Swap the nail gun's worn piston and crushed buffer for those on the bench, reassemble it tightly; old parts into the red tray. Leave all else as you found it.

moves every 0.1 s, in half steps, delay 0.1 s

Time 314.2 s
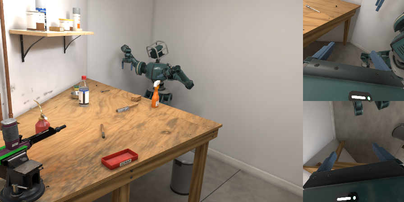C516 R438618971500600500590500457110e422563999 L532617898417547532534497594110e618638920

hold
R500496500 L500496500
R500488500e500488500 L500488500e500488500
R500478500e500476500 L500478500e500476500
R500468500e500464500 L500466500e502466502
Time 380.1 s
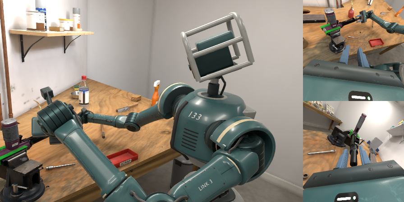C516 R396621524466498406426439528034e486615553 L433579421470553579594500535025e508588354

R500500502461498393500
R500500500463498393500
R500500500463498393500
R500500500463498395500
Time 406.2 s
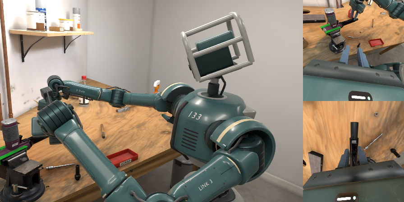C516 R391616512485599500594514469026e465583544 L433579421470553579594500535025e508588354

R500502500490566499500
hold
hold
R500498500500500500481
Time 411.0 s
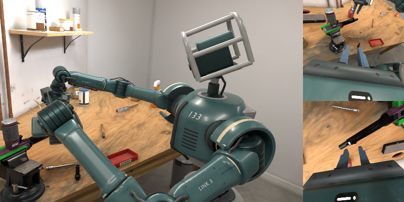C516 R394604516473596507428484433030e469572553 L433579421470553579594500535025e508588354

R511508522482582528506
R511522520477580531500
R511532520475578535500
R511542518473572534500
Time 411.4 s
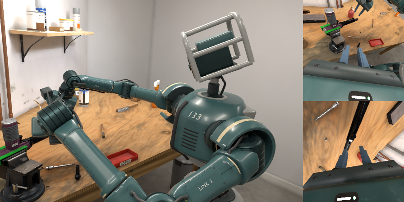C516 R397608520457589513410458487036e476576561 L433579421470553579594500535025e508588354

R510546516471562532504
R508542511476548527500
R507530507481534517500
R504516503489518508500
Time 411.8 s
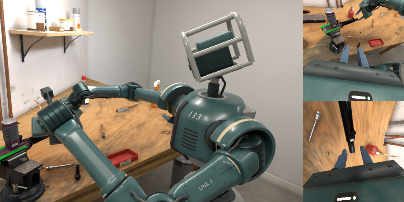C516 R399616523445582516422443528040e482579567 L433579421470553579594500535025e508588354

R502504500495506503500
hold
R500500500
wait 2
R493514505502500498497
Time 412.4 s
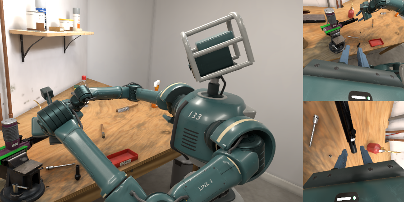C516 R399617523445582515424443531040e482580567 L433579421470553579594500535025e508588354

R485528508504500499494
R480538509504500499500
R479536507
R481532507502500500500
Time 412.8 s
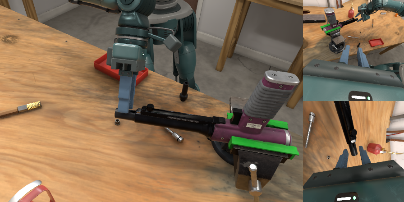C545 R495595334494582443486443419034e438554410 L589551391428553455447500585025e640560478

R497524484
R499514491
hold
hold
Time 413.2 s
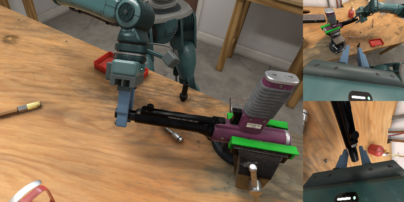C545 R495600331493582443486443419034e439555409 L589551391428553455447500585025e640560478

R500500500500500500466
hold
hold
hold
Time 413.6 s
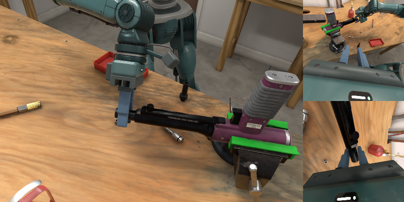C545 R495599331493582443486443419022e439555409 L589551391428553455447500585025e640560478

hold
hold
hold
hold
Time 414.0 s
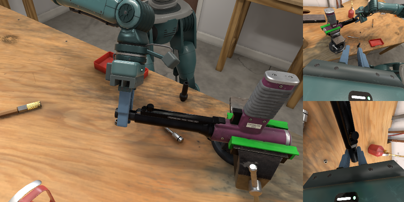C545 R495599331493582443486442419022e439555409 L589551391428553455447500585025e640560478

R482500504
R459502507
R435502510
R419502511
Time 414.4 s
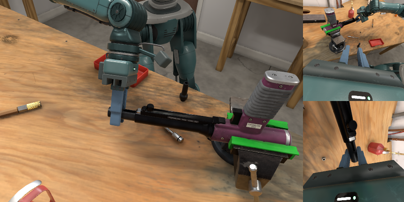C545 R487600332493582443486443419022e433553413 L589551391428553455447500585025e640560478

R412502513
R410502512
R410502512
R417502519503502499500
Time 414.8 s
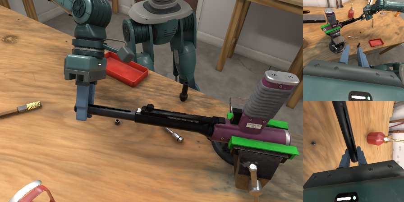C545 R469601335494582443486443419022e422548423 L589551391428553455447500585025e640560478

R458506544517508489500
R508508573533512478500
R542508590542514473500
R553508594544516471500
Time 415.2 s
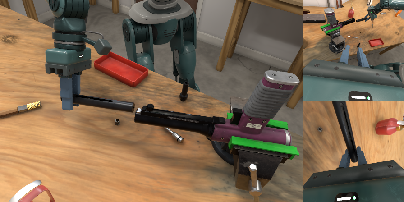C545 R466603349501592461475462411022e418545429 L589551391428553455447500585025e640560478

R557508595548516473500
R558506593550514473500
R558506593550512473500
R558504593549510475500
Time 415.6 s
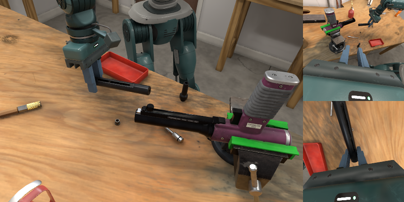C545 R478605369516599495462501408022e419545428 L589551391428553455447500585025e640560478

R556502593549510477500
R557502591550508480500
R557502591552506480500
R555500590552504480500
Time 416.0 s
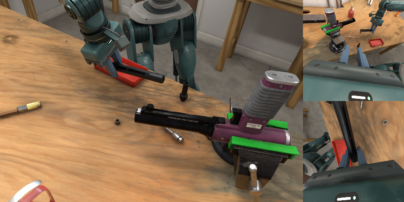C545 R489606388530591528459539418022e420547426 L589551391428553455447500585025e640560478

R552500591550504480500
R548506585545502480500
R536528560527500478500
R520548533509500476500
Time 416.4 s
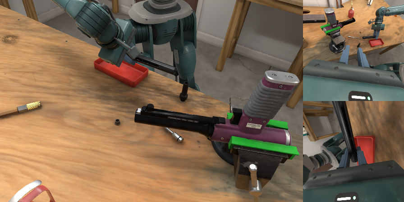C545 R498609405542573553466567434022e421549425 L589551391428553455447500585025e640560478

R508550513496500477500
R501540504492500482500
R500522500493500491500
R498508499
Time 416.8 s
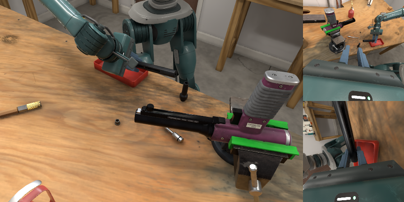C545 R499617407551569551474569433022e420550426 L589551391428553455447500585025e640560478

R500500500
R500498500
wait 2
R501496498
hold
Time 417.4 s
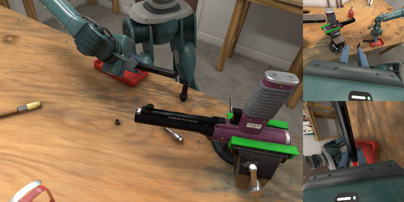C545 R499618407551569551474569432022e420550426 L589551391428553455447500585025e640560478

hold
R502498501
hold
hold
R498508499495498490500
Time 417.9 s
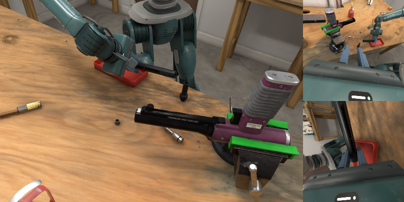C545 R499617407551570551474569432022e420550426 L589551391428553455447500585025e640560478

R497516501491498484500
R497516503490500481500
R497506503488500481500
R497494503487500483500
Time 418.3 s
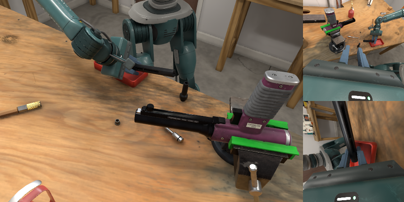C545 R499620407558566547481567428022e419549428 L589551391428553455447500585025e640560478

R494484504487500483500
R494480504488500481500
R493478502490500481500
R492480504489500483500
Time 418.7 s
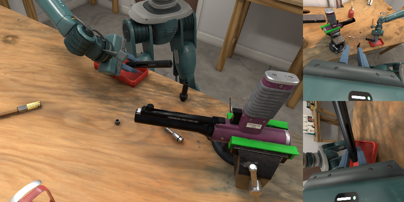C545 R498617408566562541490562423022e416544432 L589551391428553455447500585025e640560478

R492480504489500483500
R492482505489500483500e488488521
R492484504489500483500
R497490503
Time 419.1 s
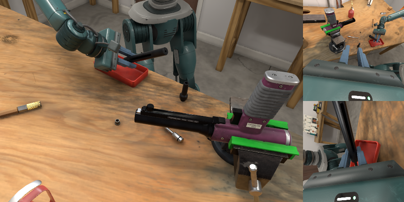C545 R496613409574556536497557418021e414541437 L589551391428553455447500585025e639561478

R502496501
R513496492501500503500
R525494484504500506500
R533494480507500509500
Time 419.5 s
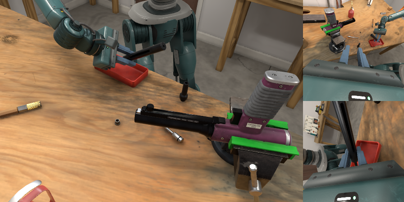C545 R498612408574557536497557418022e414542435 L589551391428553455447500585025e639561477

R533494478507500509500
R533492478507500511500
R533492480507500511500
R530494481505500508500e519516471
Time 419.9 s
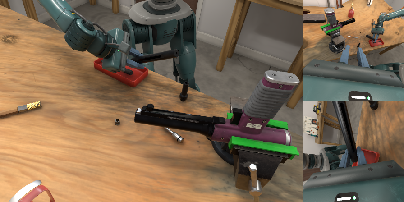C545 R505611403569561540492561421022e418548429 L589551391428553455447500585025e639560478

R528494482506500506500
R517496489
hold
R500498500498502499500
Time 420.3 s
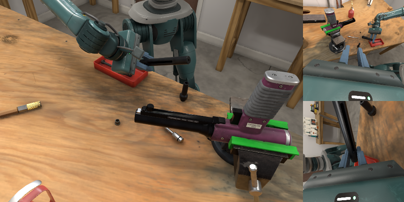C545 R509610400566562543489563423022e421550425 L589551391428553455447500585025e640560478

hold
hold
hold
hold
hold
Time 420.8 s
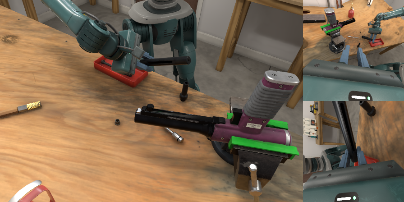C545 R509611401566563542489563423021e421550426 L589551391428553455447500585025e640560478

R499500502
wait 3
R492480497504500512500
R481464489504500523500
R463470461486500527500
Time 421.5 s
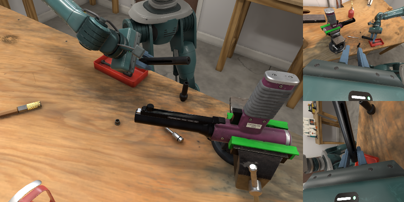C545 R507607400560567543483563424022e421549425 L589551391428553455447500585025e640560478

R443486435465502526500
R431492420455502524500
R431494415453500525500
R431494413453500525500
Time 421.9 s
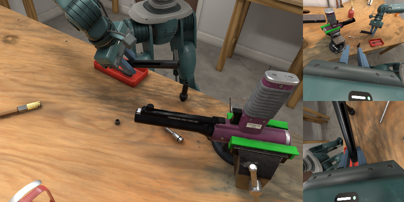C545 R494605384545587520473535410022e419546428 L589551391428553455447500585025e640560478

R429494415453500525500
R425492413452498527500
R427492414453498530500
R429490413453498530500
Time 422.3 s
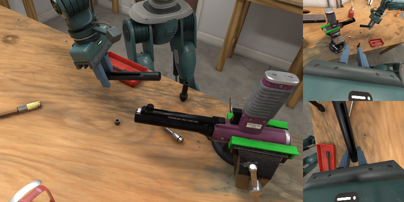C545 R478604365526596488470496405022e417544431 L589551391428553455447500585025e640560478

R428488412453496530500
R425488413455496530500
R429486415455496530500
R445486418459496530500
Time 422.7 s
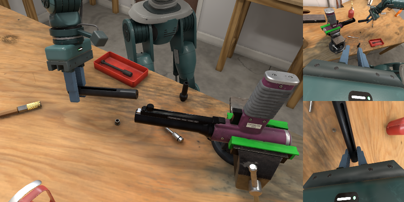C545 R461601345502589454479455413022e416543431 L589551391428553455447500585025e640560478

R466486430465496528500
R502492454477498515500
R528496480
R527498495
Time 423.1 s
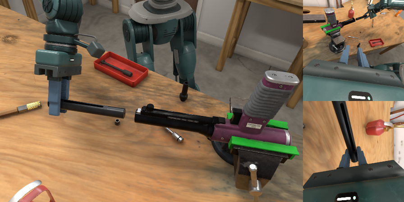C545 R461600336494582443485443419022e419546428 L589551391428553455447500585025e640560478

hold
R502498501500500500500
hold
hold
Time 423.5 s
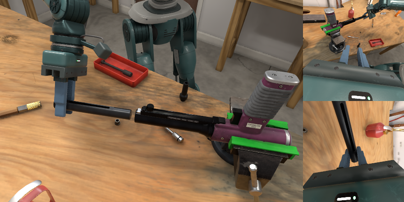C545 R462600336494582443485443419022e420547427 L589551391428553455447500585025e640560478

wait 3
R501500503500500500500
R503502503499500502500
R508500503
R513500500
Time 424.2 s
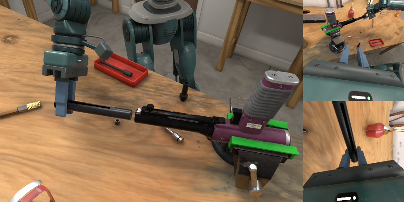C545 R463600337493582443486442419022e420547427 L589551391428553455447500585025e640560478

R513498498500500500500
R511498498
R511496500
R511498500
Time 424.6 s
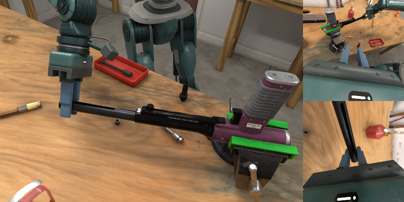C545 R465600336492582443486442419022e421548425 L589551391428553455447500585025e640560478

R511500500
R511500500
R508500501
hold
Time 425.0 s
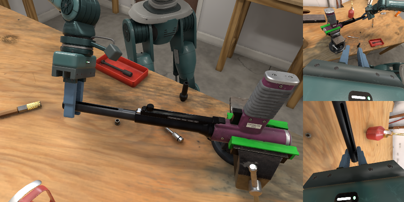C545 R467600336493582443486442420022e422549424 L589551391428553455447500585025e640560478

hold
R515498499
R531498496
R545498493
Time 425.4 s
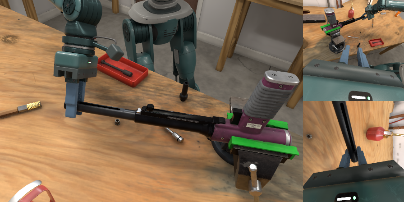C545 R469600336492582443486442420022e423550422 L589551391428553455447500585025e640560478

R552498491
R558498491
R565498490500500500500
R567498490
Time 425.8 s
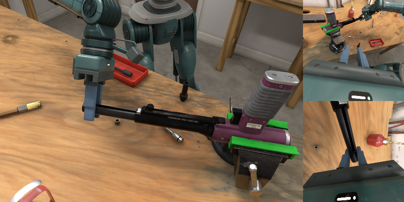C545 R481600334492582443486442420022e431555415 L589551391428553455447500585025e640560478

R565496492
R554496492
R540498495
R522498499
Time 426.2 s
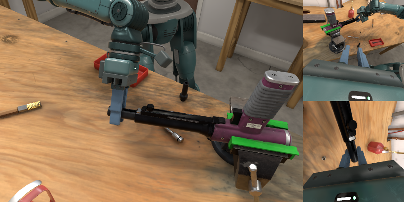C545 R493599331492582443486442420022e439558410 L589551391428553455447500585025e640560478

R508498501
hold
hold
R501498503501498498515
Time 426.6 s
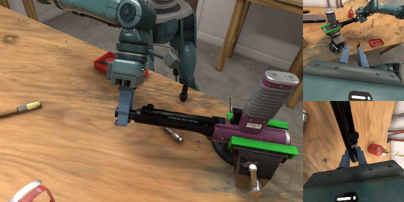C545 R495599331492582443486442420022e439558409 L589551391428553455447500585025e640560478

hold
hold
hold
R498492506
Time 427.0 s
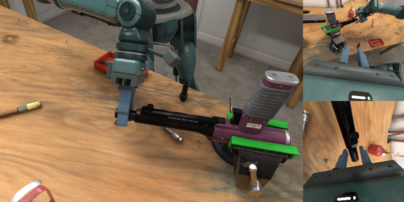C545 R495599332493582443486442419037e439558409 L589551391428553455447500585025e640560478

R500476517
R506456524504492506500
R510442525511478517500
R515438518518458526497
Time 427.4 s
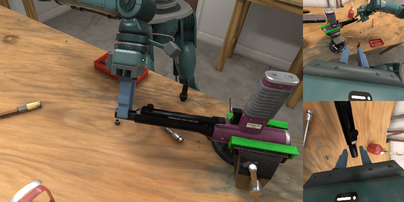C545 R496592335493583444491444418037e439555409 L589551391428553455447500585025e640560478

R517444506526440535500
R517452495529428538497
R519460494529422536500
R519470494529418532500
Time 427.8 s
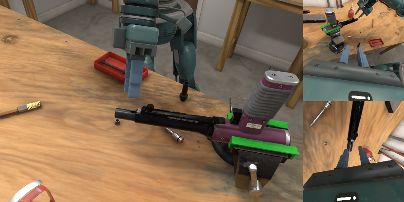C545 R499581336493590457542463417031e446551404 L589551391428553455447500585025e640560478

R519480494528416529500
R521490495525416524496
R521500495525414520500
R520508497522412516500
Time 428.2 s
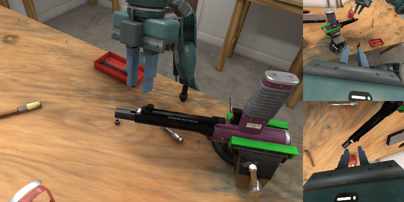C545 R503577335496596473588490454027e455547400 L589551391428553455447500585025e640560478

R520514497517414512500
R516516497514428507497
R514514497511444504500
R509510499506464502500
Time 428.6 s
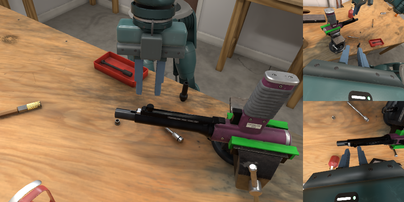C545 R507580334501599486599501514024e460546398 L589551391428553455447500585025e640560478

R504504499502484501500
hold
hold
hold
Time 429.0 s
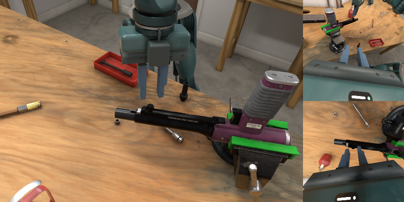C545 R508581334502599487598501521024e461546398 L589551391428553455447500585025e640560478

hold
R498518495499490504500
R497534490498482506500
R499540491501486504500
R500530494
R501518496500498500500
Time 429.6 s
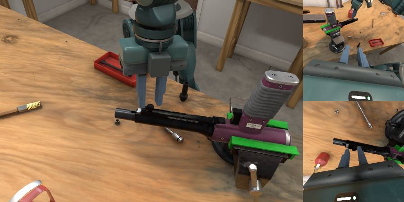C545 R508587332500599487596504529024e461548397 L589551391428553455447500585025e640560478

hold
hold
R500500500500500500483
hold
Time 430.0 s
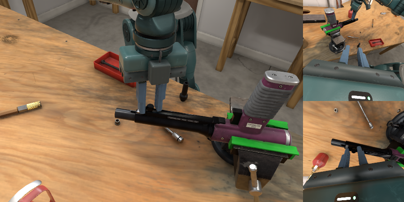C545 R508588332500599487595504530024e461549397 L589551391428553455447500585025e640560478

hold
hold
R498498499500508500500
R498498499500546494500
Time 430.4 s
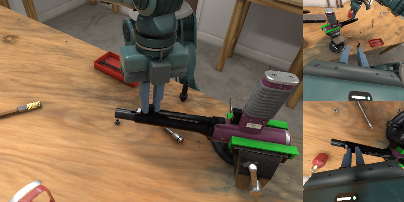C545 R508589332500599487596503528013e462549397 L589551391428553455447500585025e640560478

R498500499500588489500
R498500499498608487500
R498500499501610485500
R498500499501612485500
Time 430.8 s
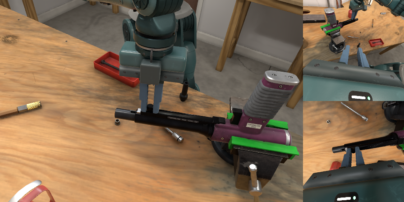C545 R508589332500599486594495467013e462550398 L589551391428553455447500585025e640560478

R498500499501612485500
R500500500499612485500
R500500500501612485500
R501500498501612485500
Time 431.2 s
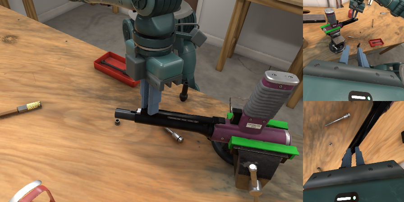C545 R507589332501599487529487405013e462551398 L589551391428553455447500585025e640560478

R501500498501612485500
R501500498501612485500
R501500498501612485500
R501500498499612485500
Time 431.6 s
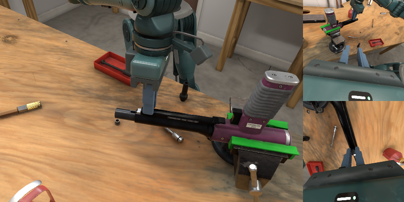C545 R507589333500599487458488410013e462553398 L589551391428553455447500585025e640560478

R501500496498612487500
R499500496501612485500
R499500496501612485500
R499500496499612485500
